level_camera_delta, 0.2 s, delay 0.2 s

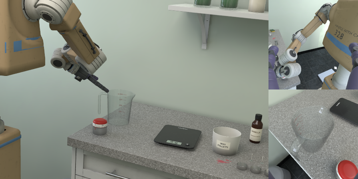R -104 477 1742, 81 53 25, 30 0 -96, 126, tips 0 -102 126, 0 100 130. L -440 131 1746, 58 7 -82, -80 -14 -58, 126, tips 0 75 146, 0 -74 147. Camera 1567, 2 27 96, 100 -7 0

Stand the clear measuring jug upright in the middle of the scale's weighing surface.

R510507502499501502500t500512510i500487508 L500500500500500500500
